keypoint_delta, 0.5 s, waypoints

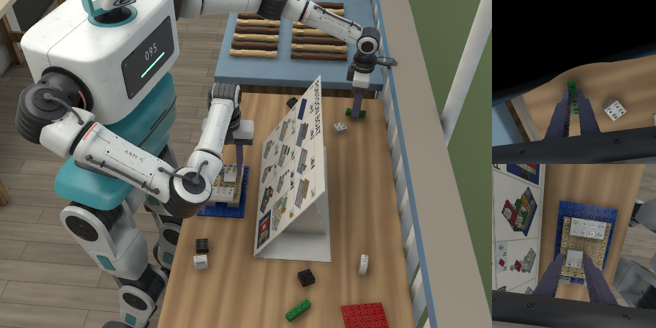R -56 998 966, 0 100 0, -100 0 9, 39. L 342 1039 1266, 0 100 0, -26 0 -97, 14. Base. Camera 1067, -1 71 70, 100 1 0

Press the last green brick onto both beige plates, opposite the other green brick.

R528479315491501482510500517 L315433481495501517503501482 B500500500
